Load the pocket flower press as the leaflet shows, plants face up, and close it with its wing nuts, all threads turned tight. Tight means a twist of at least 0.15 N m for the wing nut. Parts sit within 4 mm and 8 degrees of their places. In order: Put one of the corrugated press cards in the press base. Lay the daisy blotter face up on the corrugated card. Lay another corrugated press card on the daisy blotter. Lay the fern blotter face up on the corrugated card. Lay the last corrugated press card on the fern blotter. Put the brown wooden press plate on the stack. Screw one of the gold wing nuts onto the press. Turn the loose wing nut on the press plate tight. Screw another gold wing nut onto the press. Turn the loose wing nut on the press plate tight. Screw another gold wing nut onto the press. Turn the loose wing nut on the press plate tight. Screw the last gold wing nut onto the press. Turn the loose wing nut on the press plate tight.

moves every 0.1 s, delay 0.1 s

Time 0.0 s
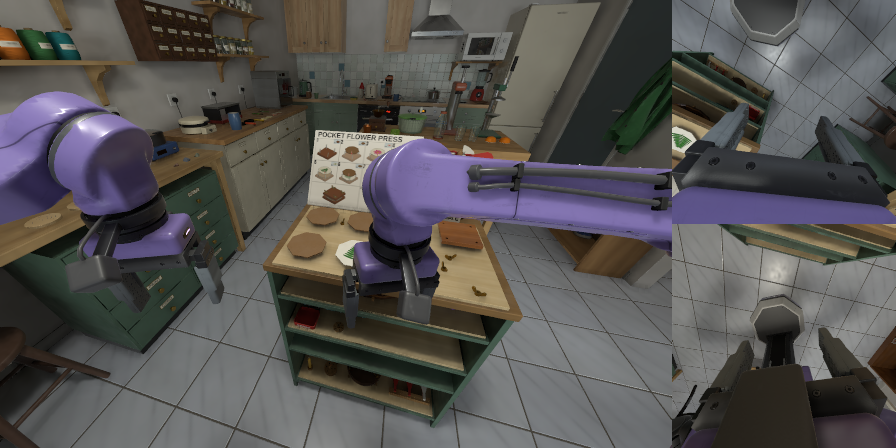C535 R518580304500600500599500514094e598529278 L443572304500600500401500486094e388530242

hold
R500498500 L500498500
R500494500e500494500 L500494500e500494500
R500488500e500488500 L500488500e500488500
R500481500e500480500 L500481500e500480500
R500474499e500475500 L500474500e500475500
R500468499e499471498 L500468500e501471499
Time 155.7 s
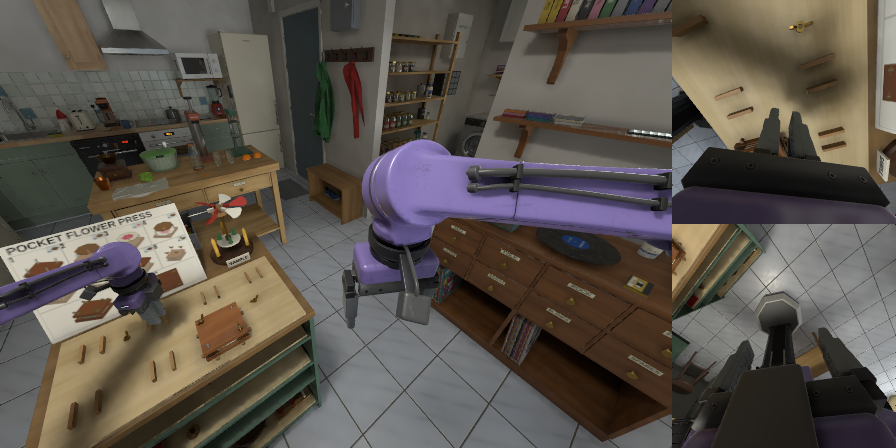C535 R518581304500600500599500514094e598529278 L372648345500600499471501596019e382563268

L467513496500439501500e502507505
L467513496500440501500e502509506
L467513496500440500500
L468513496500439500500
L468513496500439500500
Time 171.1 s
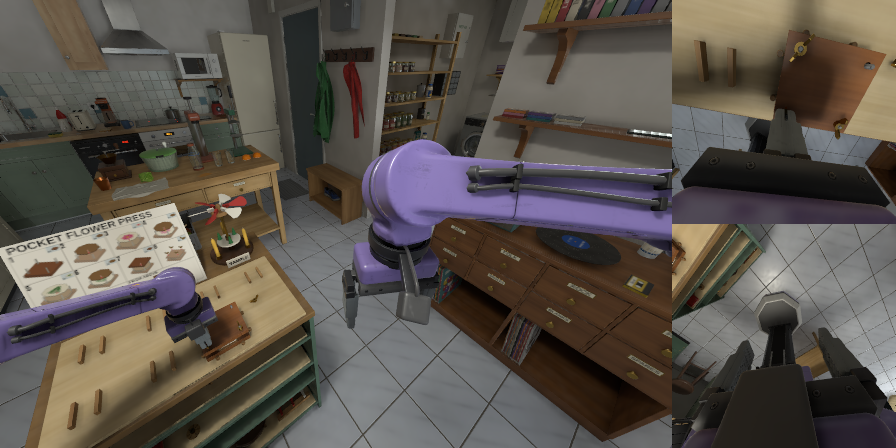C535 R518581304500600500599500514094e598529278 L414652332499600500585501552002e379563263

L500501499499579500500e495514497
L500501499499573500500
L500501499499563500500
L500501499499543500500
hold
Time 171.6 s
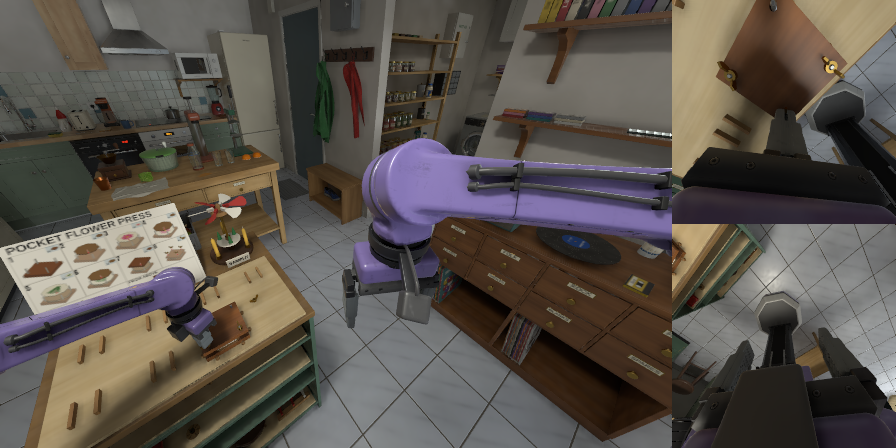C535 R518580304500600500599500514094e598529278 L414652331500600500584500445002e377569262

L500501499499509500500
hold
hold
hold
L499500499500498500540
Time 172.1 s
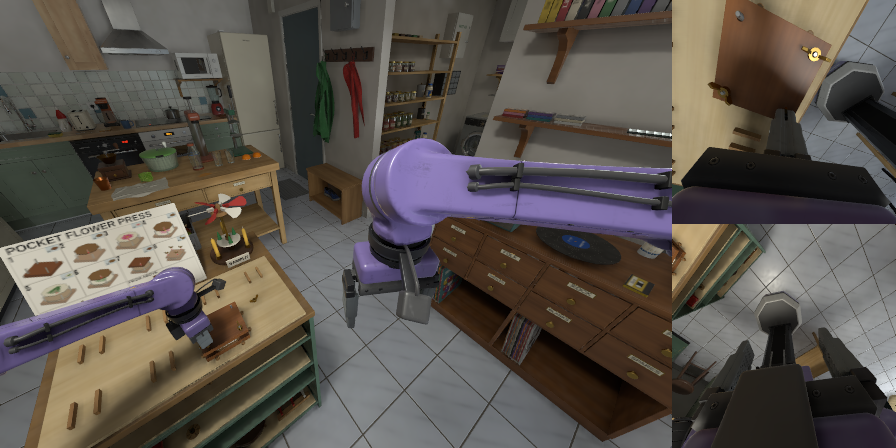C535 R518580304500600500599500514094e598529278 L414652331500600500576500435002e376569262

L499500499500494500500
L500500500500480500500
L500499500500464500500e502496502
L501500500499446500500
L500499501500433500500
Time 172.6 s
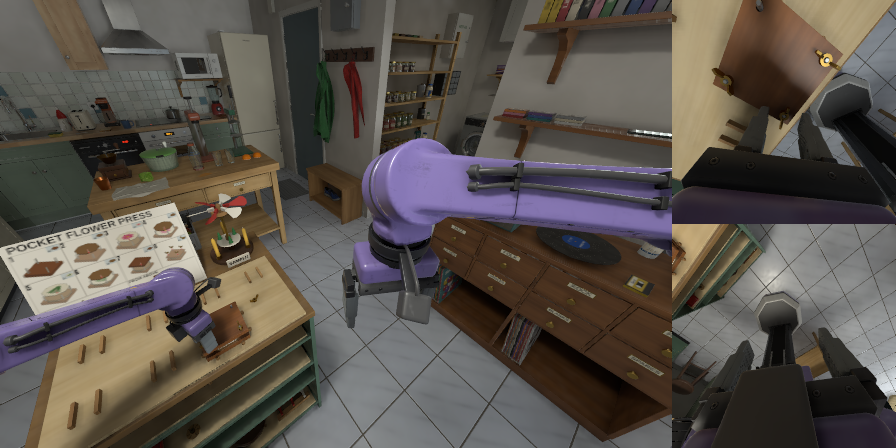C535 R518580304500600500599500514094e598529278 L414652331500600500593499463042e377568262

L500500500500425501500e505488504
L500499500500422501500
L500500500500420500500
L500499500500420500500e506487504
L500500500500420500500
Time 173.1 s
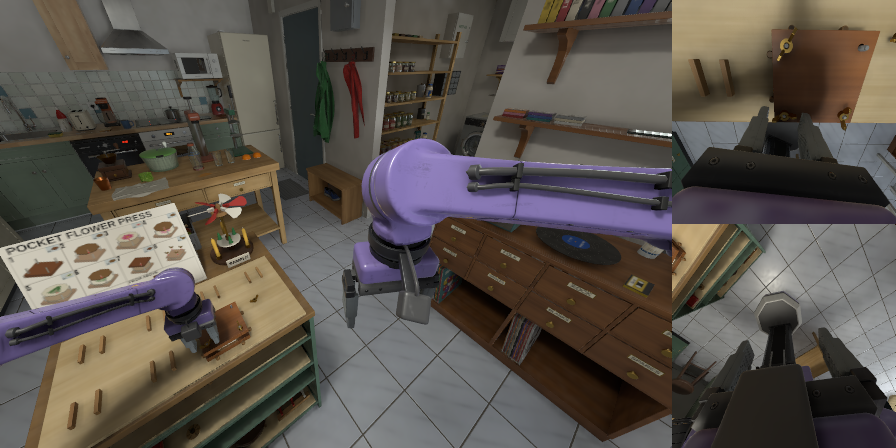C535 R518580304500600500599500514094e598529278 L414652331500600500577500564042e379562263

L500500500499420500500
L500500500499420500500e510483506
L500499501500420500500
L500499500500420501500e512481505
L500500500500420501500
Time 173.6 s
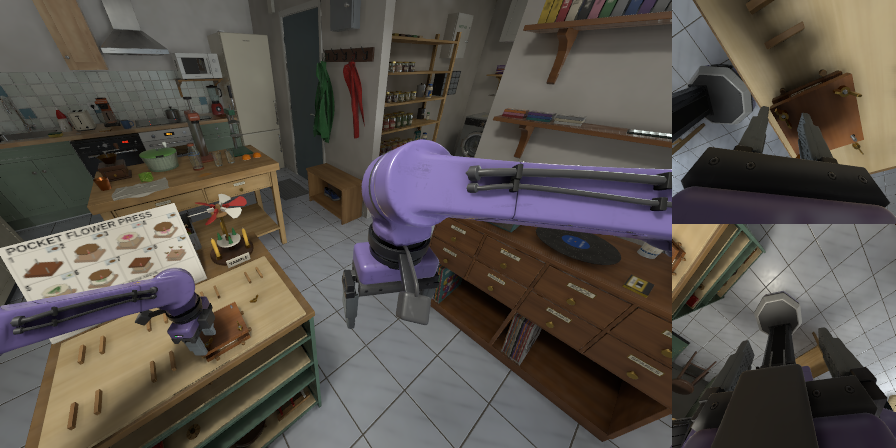C535 R518581304500600500599500514094e598529278 L414653331500600500487500599042e382557265

L500500500500420500500
L500500500500420500500e519478508
L500499500500420500500
L500499500499420500500e522479509
L500499500499420500500
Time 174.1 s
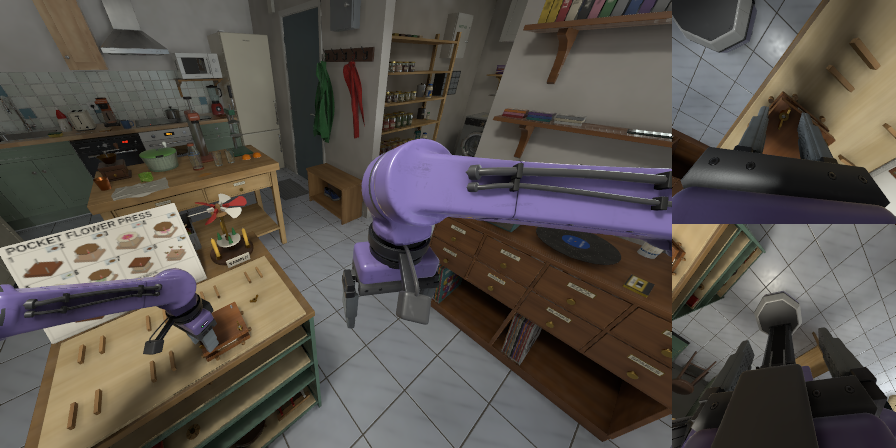C535 R518580304500600500599500514094e598529278 L414652331500600500405500531042e389548268

L500500500500420500500e527479510
L500500500500420501500
L500500500500420501500e531481510
L500499500500420500500
L500499500500420500500
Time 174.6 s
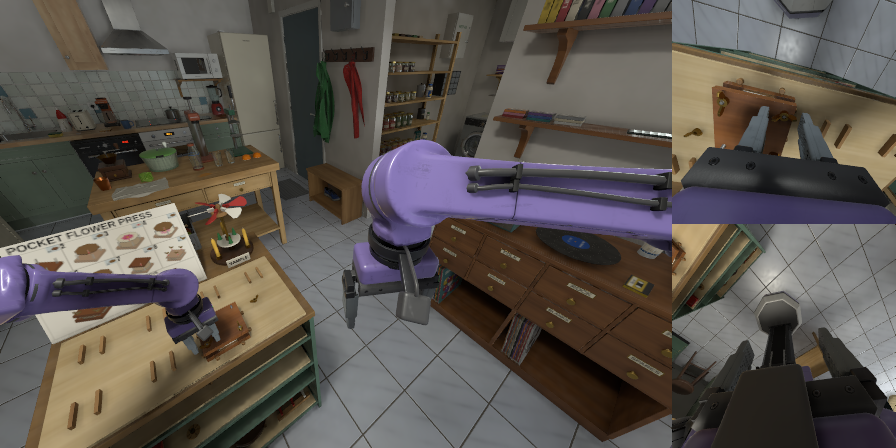C535 R518581304500600500599500514094e598529278 L414653331500600499440500420042e403538273

L500500500500420500500
L500500500500425500460e534489509
L500500500500445501460
L499499500500470500466
hold
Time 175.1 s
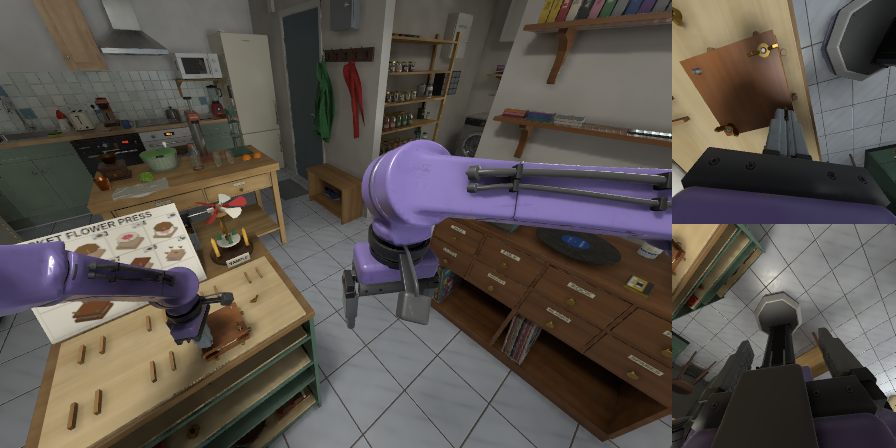C535 R518581304500600500599500514094e597529278 L414652331500600499523499403003e414534276

L499500500500501500500
L499500500500524500500
L500500500500549500500e477507494
L499500500500569500500
L499500500500577500500
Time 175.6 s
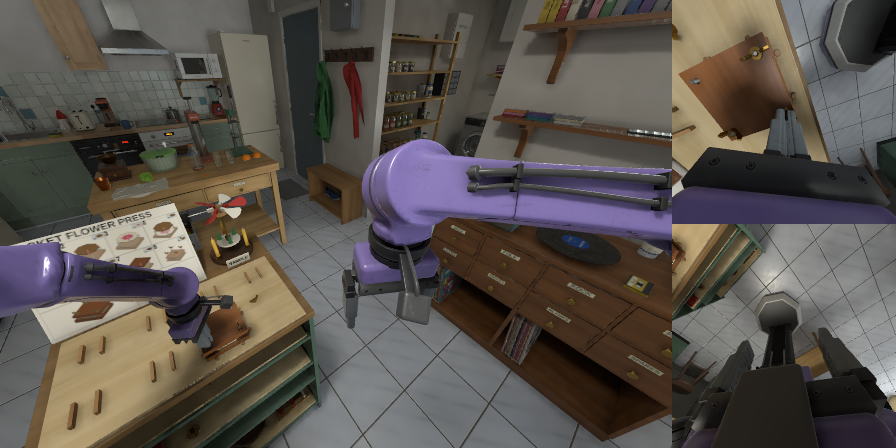C535 R518581304500600500599500514094e597529278 L414652331500600499498499400002e412535276

L499500500500579499500e463516489
L500500500500580499500
L500500500500580499500e463521488
L500500501500580499500
L500500501500580499500
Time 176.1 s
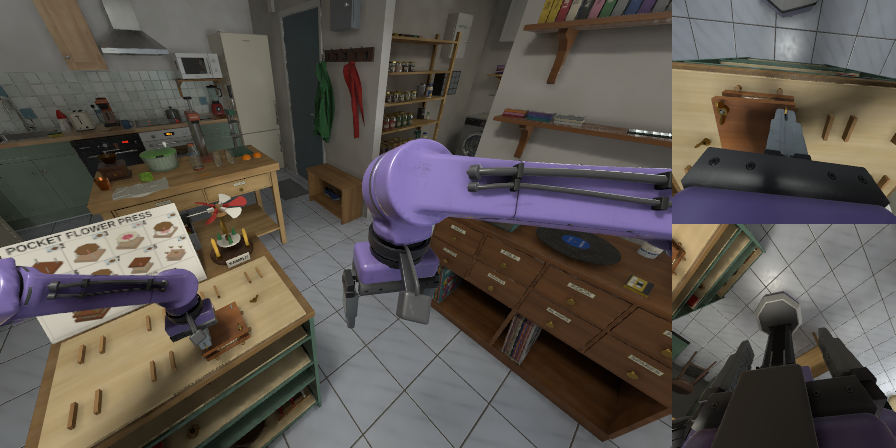C535 R518580304500600500599500514094e598529278 L414652331500600500405500468002e396542271

L500500501500580499500e472525490
L500500501500579499500
L500500501500579500500e476525491
L500500501500580500500
L501500500500580500500
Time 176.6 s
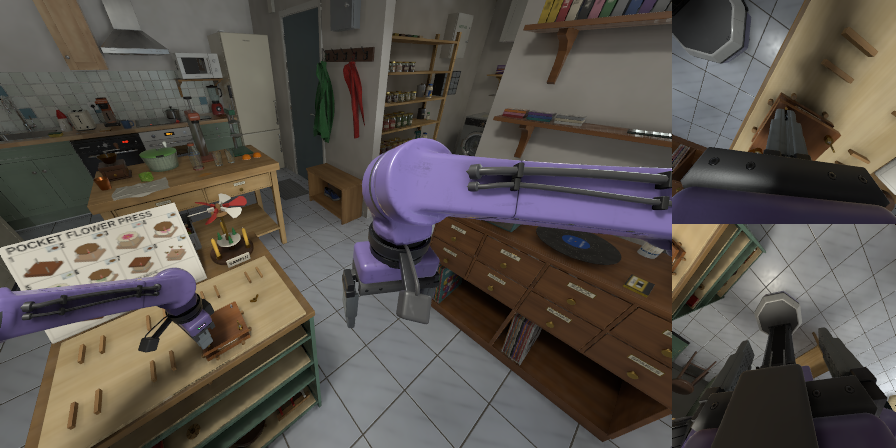C535 R518581304500600500599500514094e598529278 L414653331500600499430500571002e386552267

L501500500500580499500e485522493
L501500500500580499500
L501500500500580499500
L500500500501580499500e489519494
L501500500501580499500
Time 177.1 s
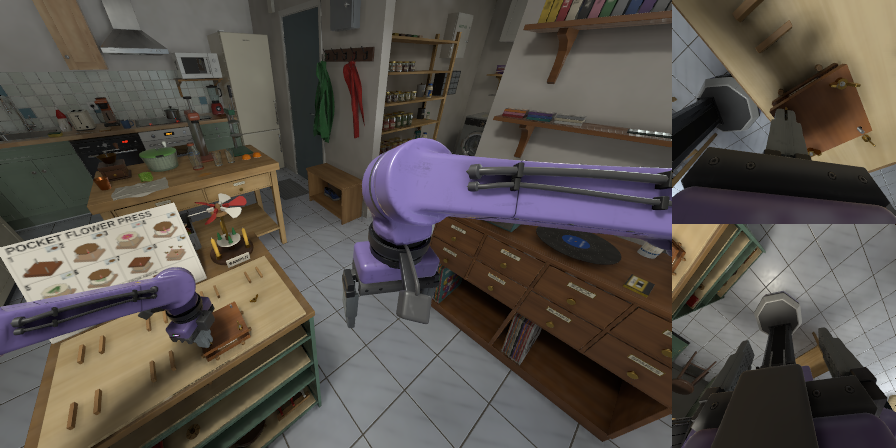C535 R518580304500600500599500514094e598529278 L414652331500600499523501597002e382558265

L500500500500580499500
L500500499500580499500e492516495
L500500499500580499500
L500500499500580500500e493518496
L500500499499579500500
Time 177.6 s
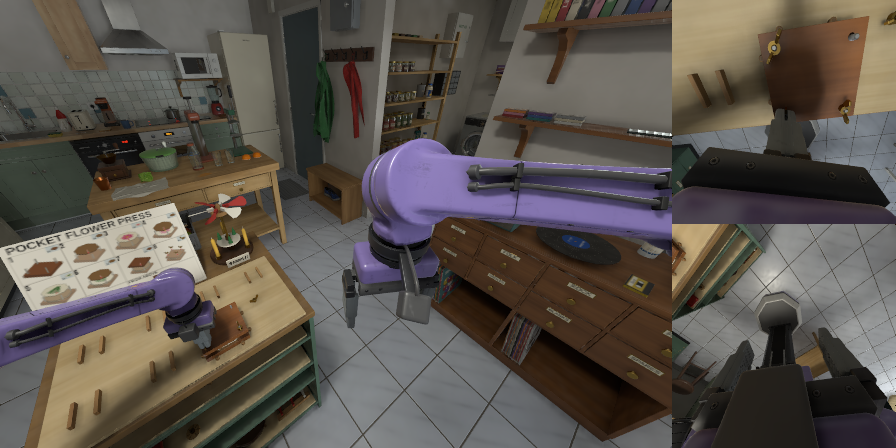C535 R518581304500600500599500514094e598529278 L414652331500600500599500510002e378566262

L500500499500573500500
L500500499500564500500
L500500499499543500500
L500500499499523500500
hold
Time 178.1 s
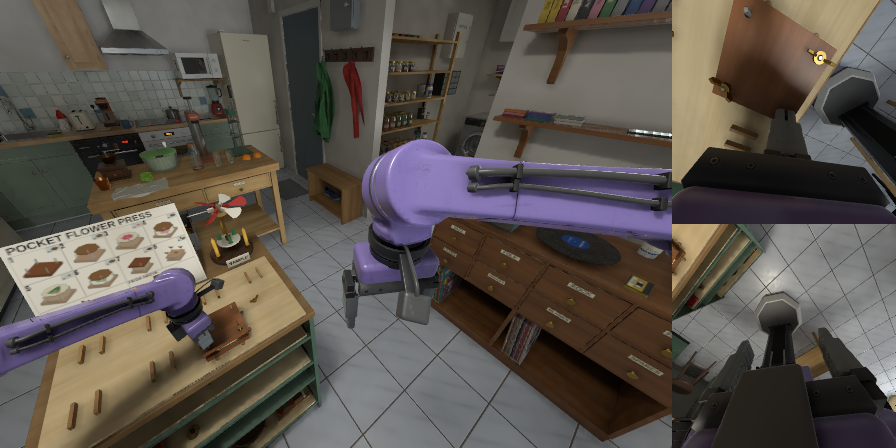C535 R518581304500600500599500514094e598529278 L414653331500600500577500437002e376570262

hold
L499500499500501500500
hold
hold
hold
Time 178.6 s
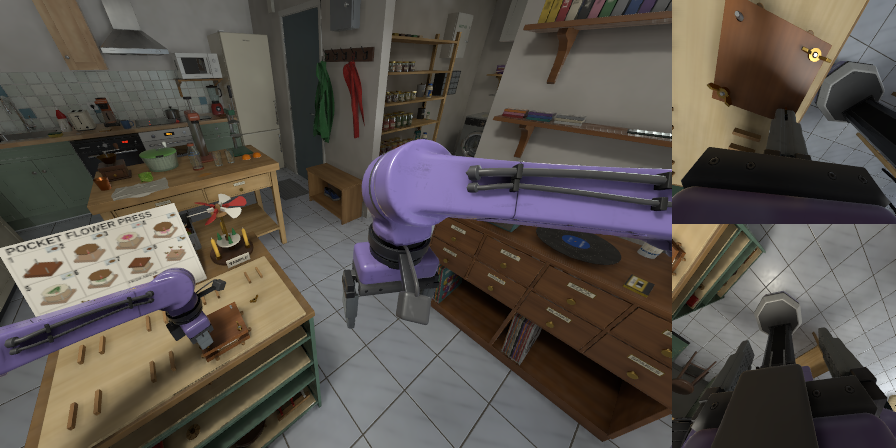C535 R518581304500600500599500514094e597529278 L414653331500600500576500435002e376570261

L499500499500498500540
L499500499500493500500
L500499500500480500500
L501499500500465500500e502496502
L501500500499447500500
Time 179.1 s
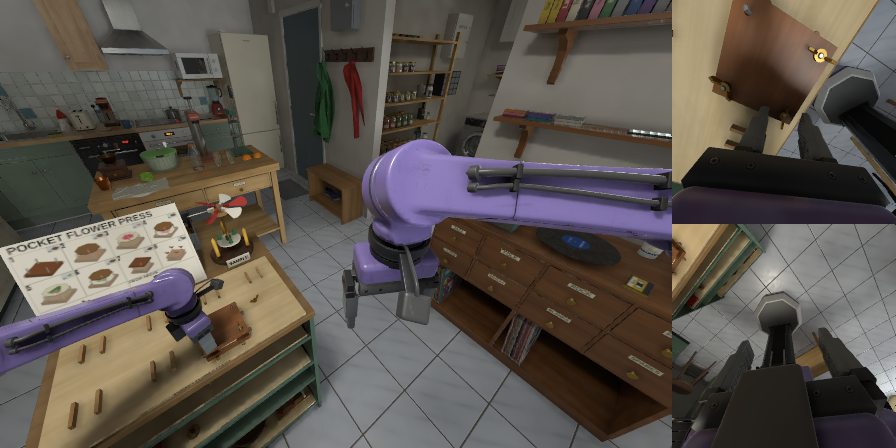C535 R518581304500600500599500514094e598529278 L414653331500600500583500444042e377569262

L501500500499433500500e503492502
L500499501500425501500
L500500500500421501500
L500500500500420501500e506486504
L500500500500420500500
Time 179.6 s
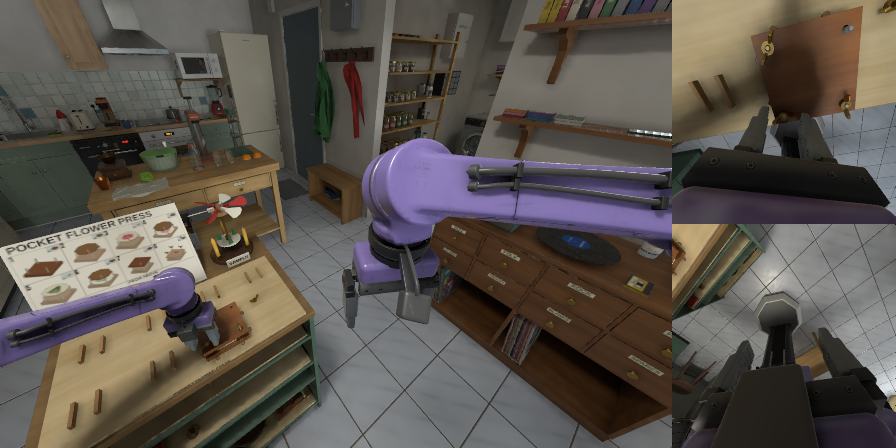C535 R518580304500600500599500514094e598529278 L414652331500600500589500545042e379564263

L500499500500420500500
L500499500500420500500e508485505
L500499500500420500500
L500500500500420500500
L500500500499420500500e512482506
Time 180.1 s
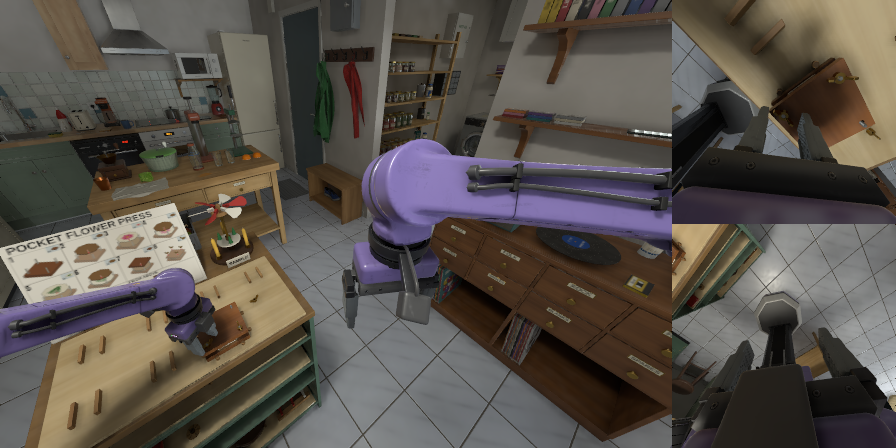C535 R518581304500600500599500514094e598529278 L414653331500600500498500600042e382558265

L500500500499420500500
L500500500499420500500e515481507
L500500500500420501500
L500500500500420501500e520478508
L500499500500420501500
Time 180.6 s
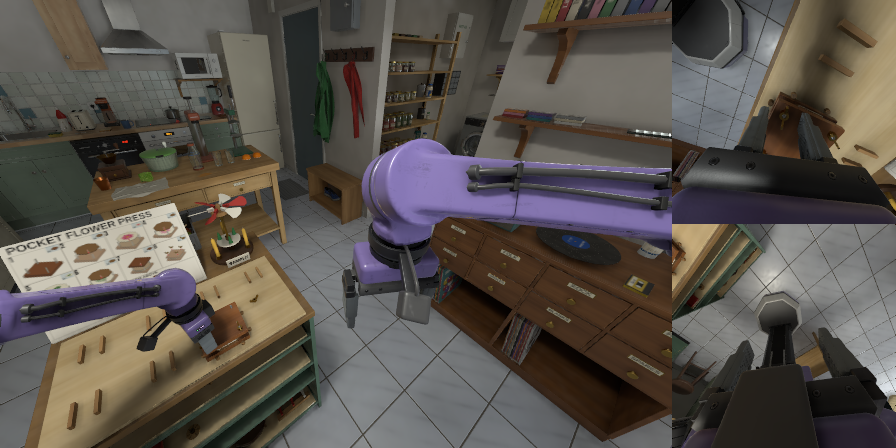C535 R518580304500600500599500514094e598529278 L414653331500600500414500552042e387551267

L500499500500420500500
L500499500500420500500e526478509
L500500500500420500500
L499500500500420500500
L499500500500420500500e532482510
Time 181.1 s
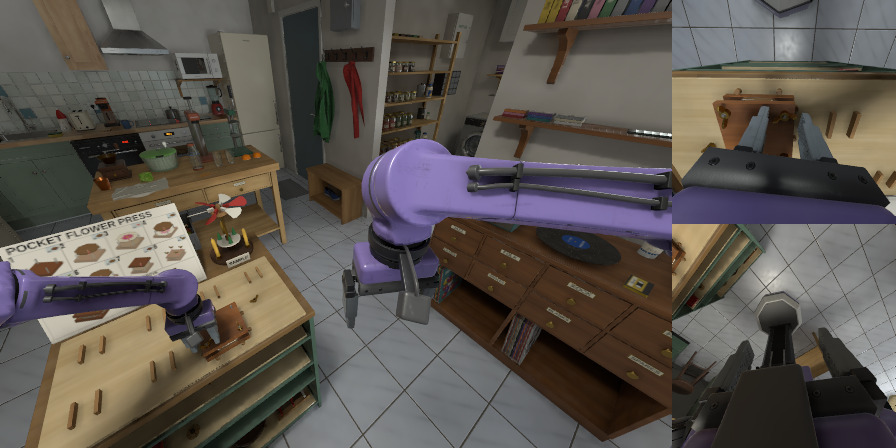C535 R518581304500600500599500514094e598529278 L414653331500600500416500445042e397542271

L500499500500420500500
L500499500500420500500
L500499500500424500460e533489509
L500500500500445500460
L500500500500470500474
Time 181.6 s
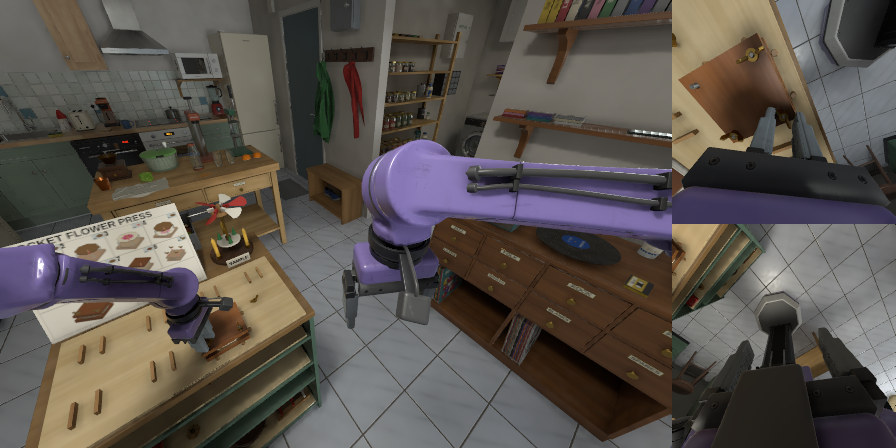C535 R518581304500600500599500514094e597529278 L414652331500600500519500402002e413535276

hold
L499500500500501500500
L500501500500524500500
L500501500500549500500e477507494
L500501500500569500500
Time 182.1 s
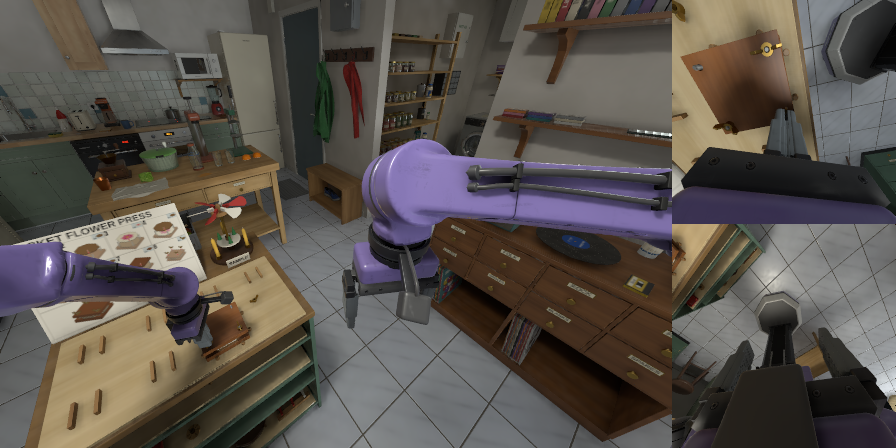C535 R518581304500600500599500514094e597529278 L414652331500600500516500401002e413535276

L499501500500577500500
L499501500500580500500e464517489
L500501500500580500500
L500501500500580499500
L500501501500580499500e467523489
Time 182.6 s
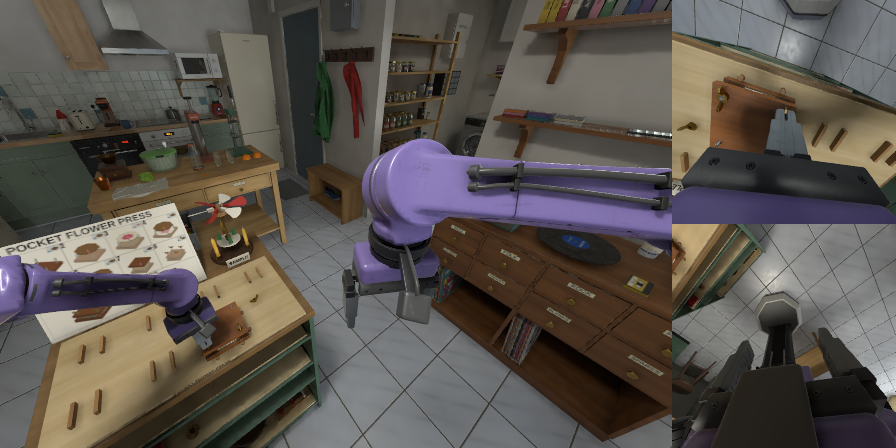C535 R518580304500600500599500514094e598529278 L414652331500600499415499447002e398541271

L500501501500580499500
L500501501500581499500e471526490
L500501501500580499500
L501501501500580500500e477525491
L501501501500580500500
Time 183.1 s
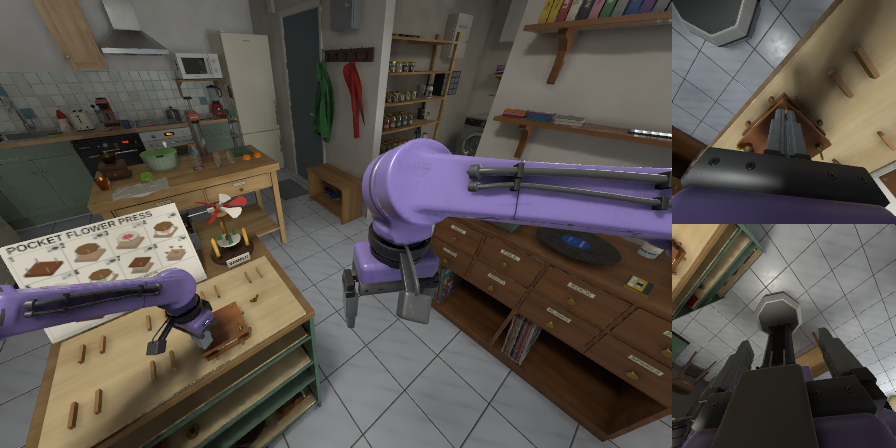C535 R518580304500600500599500514094e598529278 L414652331500600499416500553002e387550267

L501501501500581500500
L501501501500581499500e484523493
L501501500500581499500
L501501500500580499500
L501501500500580499500e489519494
